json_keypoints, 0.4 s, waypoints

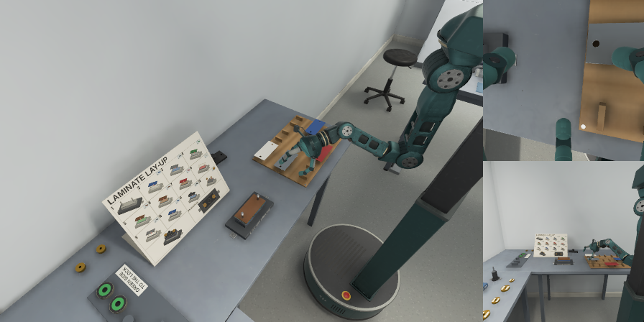R 372 269 106, 40 38 -83, -21 -85 -49, 102, tips 0 -59 153, 51 30 153, -51 30 152. Base. Camera -84 947 934, 52 -46 -72, -66 -75 -1
{"arm": {"points": [324.2, 223.0, 205.9, 385.1, 320.3, 135.7, 359.8, 217.0, 76.3], "thumb": [0.0, -59.1, 152.8], "index": [51.4, 29.7, 152.9], "middle": [-51.2, 29.6, 152.1]}, "base": [0.0, 0.0, 0.000]}

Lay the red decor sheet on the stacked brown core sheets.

{"arm": {"points": [353.1, 110.2, 209.9, 395.9, 178.1, 101.6, 358.8, 62.6, 84.0], "thumb": [0.0, -59.3, 152.8], "index": [51.6, 30.0, 152.9], "middle": [-52.0, 29.7, 152.8]}, "base": [-0.1, 0.0, 0.000]}
